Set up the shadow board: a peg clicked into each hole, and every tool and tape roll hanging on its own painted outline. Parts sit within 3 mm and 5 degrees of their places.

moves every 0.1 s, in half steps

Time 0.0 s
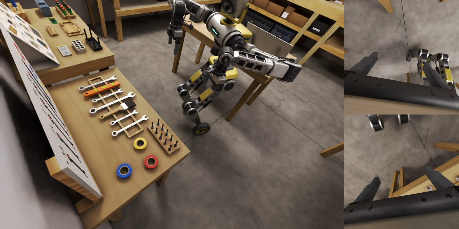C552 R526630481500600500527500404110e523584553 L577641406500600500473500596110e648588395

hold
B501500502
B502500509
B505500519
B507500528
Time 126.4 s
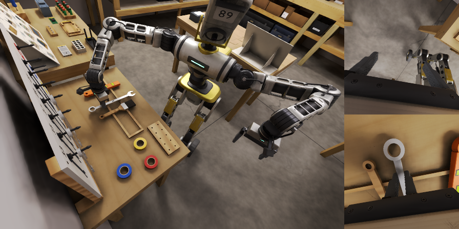C552 R432684399499600499437500577015e442604467 L607641323500600500419500558110e669588359

R493382478482500522500
R489378469473500533500e508468541
R485388459465500541500e509474537
R483400451462500546500
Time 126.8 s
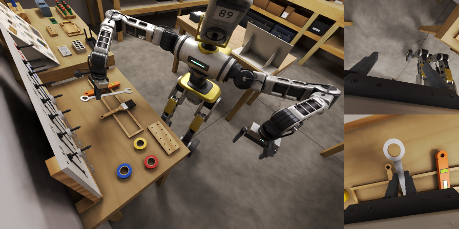C552 R430660393475595480437500577015e444598475 L607641323500600500419500558110e669588359

R484406447461500548500
R485414445462500546500
R483420442462500546500
R481426442462500546500
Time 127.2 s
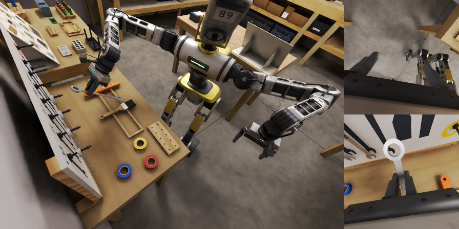C552 R426641381445571456437500578015e445597477 L607641323500600500419500558110e669588359

R483432442461500548500
R484438447461500548500
R483444451461500548500
R483450453462500546500e493510461
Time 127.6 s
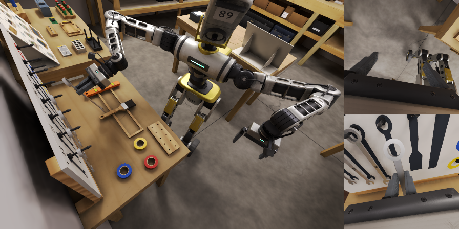C552 R422628369426532440437500578015e443599471 L607641323500600500419500558110e669588359

R484458457464500545500e494512457
R482468465473500533500
R482482473485500519500
R487488485494500509500
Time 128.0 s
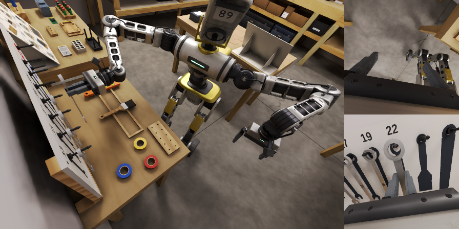C552 R418622361422501437437501578015e442601463 L607641323500600500419500558110e669588359

hold
hold
hold
R493498494501500502500
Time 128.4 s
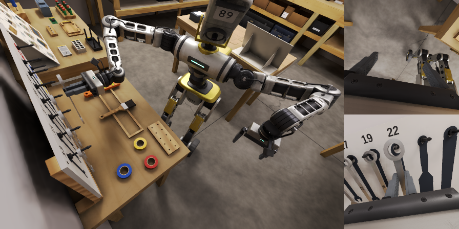C552 R418621361422500437437500578015e442602462 L607641323500600500419500558110e669588359

R486498488
R476500480
R471502476
R469504476
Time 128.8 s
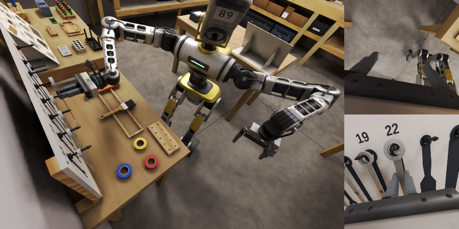C552 R412622356422500437437499578015e442602460 L607641323500600500419500558110e669588359

R474506479
R483508486
R492508492
R497504497
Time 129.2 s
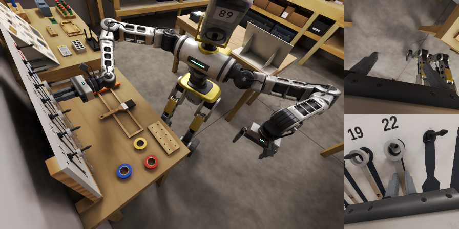C552 R409623353422500437437499578015e442602457 L607641323500600500419500558110e669588359

hold
hold
R500500500500500500517
hold
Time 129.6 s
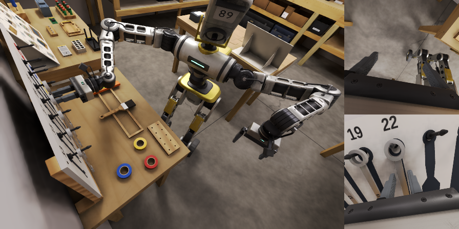C552 R409623353422500437437499578032e442603457 L607641323500600500419500558110e669588359

R500500500
hold
R505500503
R522500518
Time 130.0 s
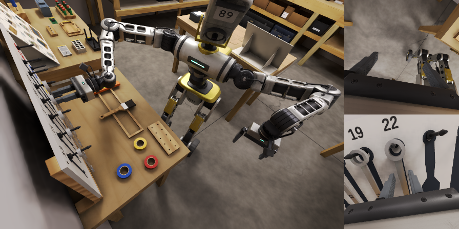C552 R410623354422500437437499578032e442603457 L607641323500600500419500558110e669588359

R542504537502500499500
R563520555511500488500e501492537
R571540563521500474514e504486544
R567562562530500462500 Le500502500
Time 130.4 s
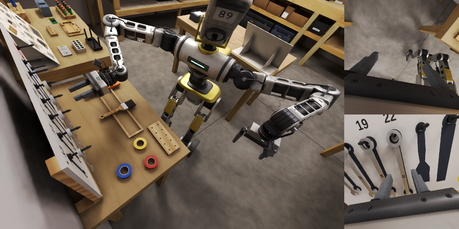C552 R423629366424516438437499577046e442601465 L607641323499600500419500558110e669589359

R558578558536500455500
R554588557539500452500
R554598557539500452500
R553596554539500452500
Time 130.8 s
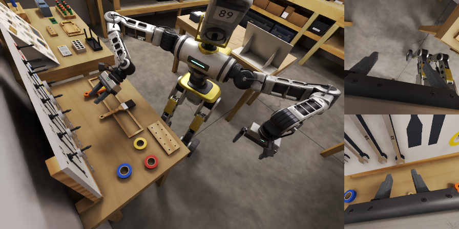C552 R435648378436557448436500577046e443600471 L607641323500600500419500558110e669588359

R549596551539500452500
R542590545538502454500
R537582540536502455500
R530566530528500464500
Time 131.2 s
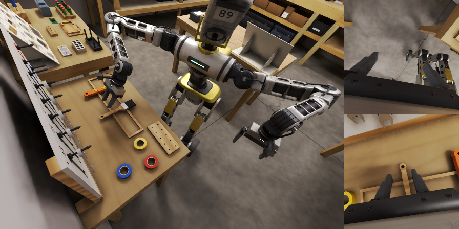C552 R444666387460586467437500578046e443601471 L607641323500600500419500558110e669588359

R520550519518500476500
R510526511511500488500
hold
R500500500
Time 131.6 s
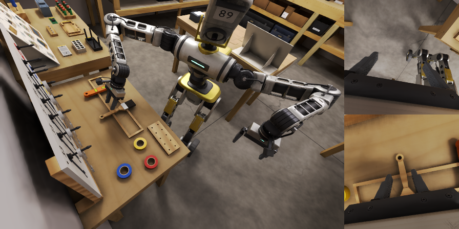C552 R445671389467591473437500577046e443602470 L607641323500600500419500558110e669588359

hold
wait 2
R500510500506500493500
R500520500512500484500
R500528502521500472500
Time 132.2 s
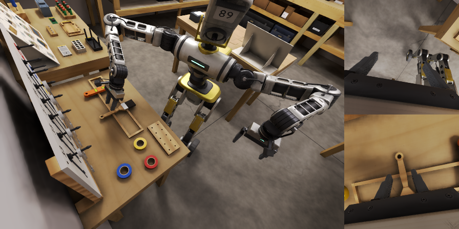C552 R445673389472593477437500577046e443602468 L607641323500600500419500558110e669588359

R501534502529500464500
R505540503530500462500
R507544504525500467500
R503542503515500481500
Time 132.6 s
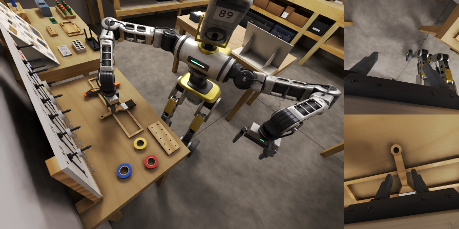C552 R446682390497600497437500578046e442604459 L607641323500600500419500558110e669588359

R502538500506500493500
R500524500
R500512500500500500460
R500504500500500502460
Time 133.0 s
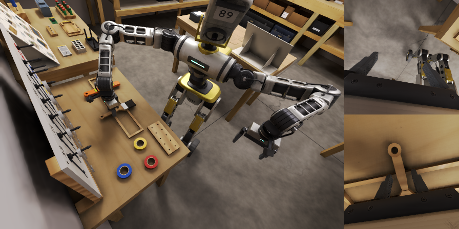C552 R446687390500600500437500578035e442606457 L607641323500600500419500558110e669588359

R500502500500500500465
R500500502500500500500
R498496500
R496478499497500503500e501484506
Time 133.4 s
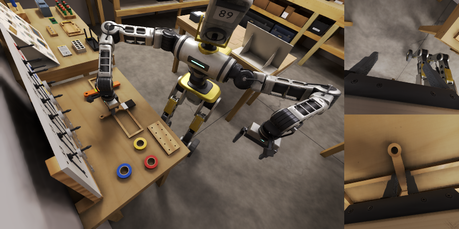C552 R446687390500600500437500577021e442606457 L607641323500600500419500558110e669588359

R493456496494500509500
R481440493482500522500
R468430488471500534500
R458424486465500543500
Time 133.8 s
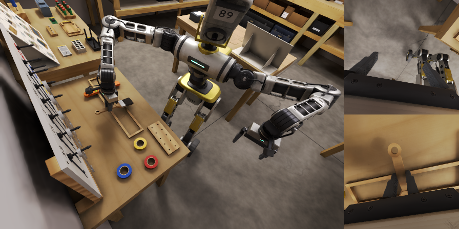C552 R442676388485598487437500577021e442601464 L607641323500600500419500558110e669588359

R454422485464500545500
R450420484462500544500
R449414483462500546500
R447412483462500546500
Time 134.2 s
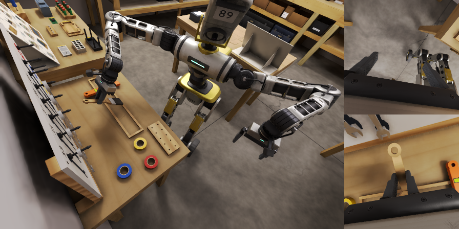C552 R432658385454580462437500577021e444601475 L607641323500600500419500558110e669588359

R447410483464500547500
R446412485464500547500
R446412485462500546500
R450416484462500544500e505504520
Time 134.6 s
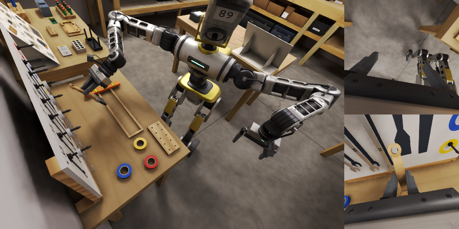C552 R420639381432547444437500577021e446603483 L607641323499600500419500558110e669588359

R452422484464502547500
R454428485464502547500
R460438486467500543500
R466456486476498531500
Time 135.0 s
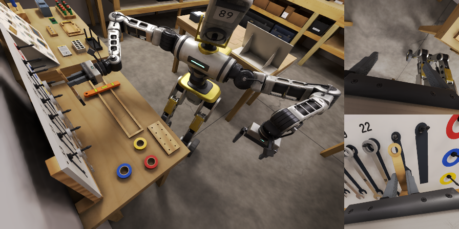C552 R411624378422508437437500578021e446604483 L607641323500600500419500558110e669588359

R473476483486498517500
R484490488494500507500
R495496497
hold
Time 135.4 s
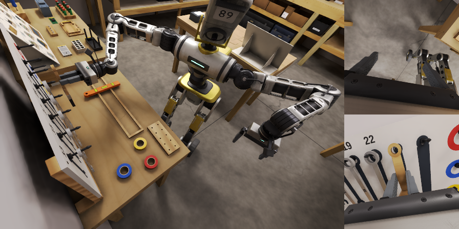C552 R407621376423497437437500577021e445605481 L607641323500600500419500558110e669588359

hold
hold
hold
R491498494501500502500
R482498487
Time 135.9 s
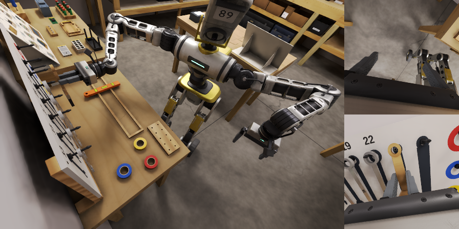C552 R406621375423497437437499577021e445605480 L607641323500600500419500558110e669588359

R475500477502500500500
R468502471
R467502473
R472502479
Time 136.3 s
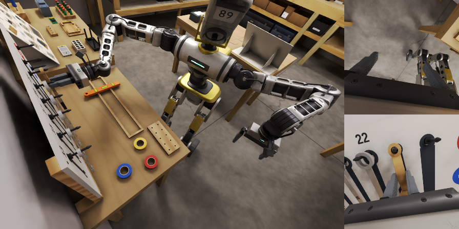C552 R399621370423498437437499577021e444604475 L607641323500600500419500558110e669588359

R482502487e498496485
R492504492e499492489
R497502497
hold
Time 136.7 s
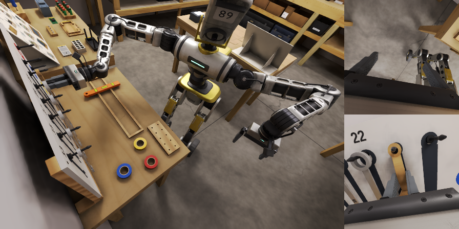C552 R397622368423498437437499577021e443603472 L607641323500600500419500558110e669588359

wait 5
R500500498
hold
hold
hold
R502500500500500500518
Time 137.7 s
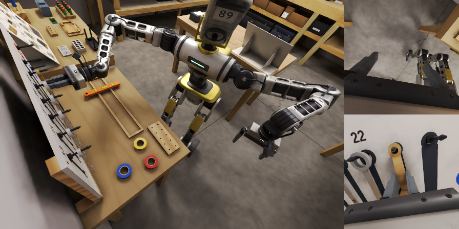C552 R398622368423498437437499578021e443603472 L607641323500600500419500558110e669588359

hold
hold
hold
R512500511
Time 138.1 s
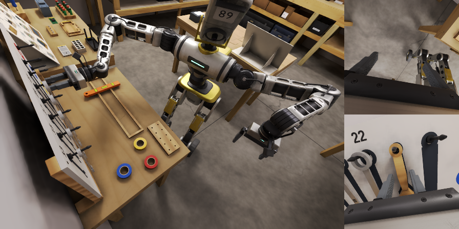C552 R398622368423498437437499578039e443603472 L607641323500600500419500558110e669588359

R534500529
R551510554506500493500
R558530576517500482500
R550552591527500467519
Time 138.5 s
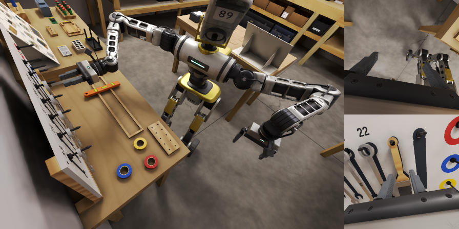C552 R409626381423510437437498577041e446605484 L607641323500600500419500558110e669588359

R534572597533500459500
R523586600536500453500
R515596605539500450500
R513598606539500450500
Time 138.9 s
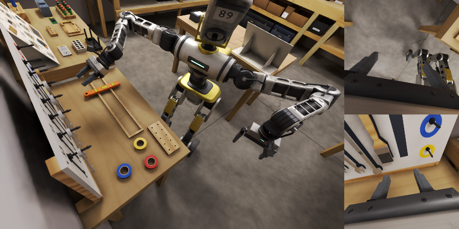C552 R413644403433551446437499577058e455608503 L607641323499600500419500558110e669588359

R510600603539500452500
R507598597539500452500
R506592586539502450500
R506578569533500457500
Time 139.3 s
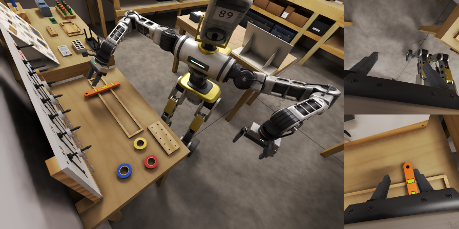C552 R414664423457583465437500578058e461609510 L607641323499600500419500558110e669588359

R505562547524500469500
R503540528514500483500
R501518511508500494500
hold
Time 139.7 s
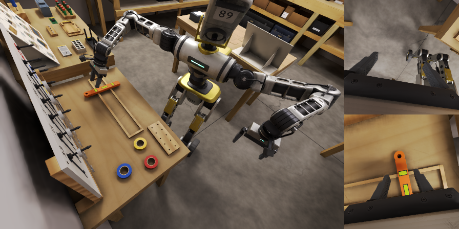C552 R415671428467590473437500577058e460609509 L607641323500600500419500558110e669588359

hold
hold
R500508498506500493500
R500520500512500484500
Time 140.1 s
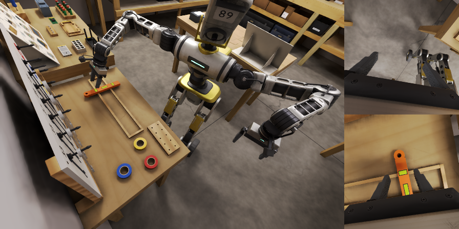C552 R415673428470592476437500577058e459608507 L607641323499600500419500558110e669588359

R500530502521500472500
R501534502529500464500
R506538501530500462500
R507544504527500467500e463490431 Le500500500
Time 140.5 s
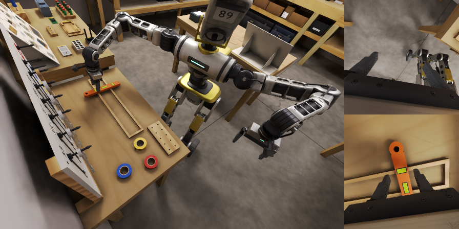C552 R416681428495600495437500578058e451607495 L607641323500600500419500558110e669588359

R503544505515500481500
R498534501505500495500
R501526502
R500512498500500500460
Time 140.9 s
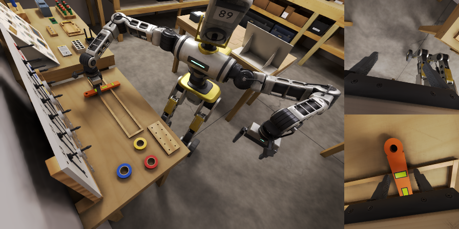C552 R416687429500600500437500577053e448607488 L607641323500600500419500558110e669588359

R500504500500500500460
R500502500500500500463
hold
R500498500
R499480498497500503500
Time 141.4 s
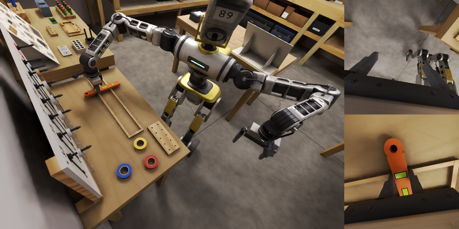C552 R416687429500600500437500577033e448607488 L607641323500600500419500558110e669588359

R496458493494500509500
R490438481483500520500
R483430467471500534500
R479424460465500543500
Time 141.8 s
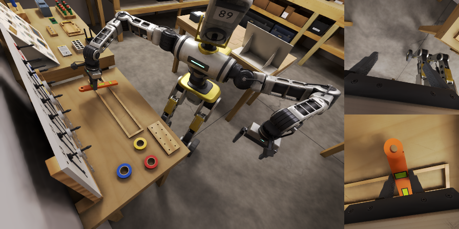C552 R413674424481597484437500577033e451607496 L607641323500600500419500558110e669588359

R478422455464500545500
R475418451462500544500
R474416448462500544500
R474412446462500544500
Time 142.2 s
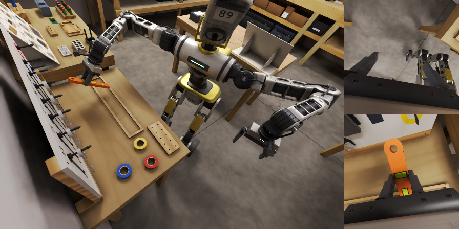C552 R408656413451578460437500578033e456608503 L607641323500600500419500558110e669588359

R476410447464500545500
R476412449464500545500
R473414450464500547500
R475420451464500547500
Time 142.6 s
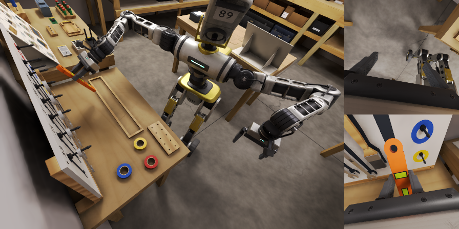C552 R402638402430544443437500578033e456608504 L607641323500600500419500558110e669588359

R477424453462500544500
R478430457462500544500
R479438462467500541500
R479456468476500529500
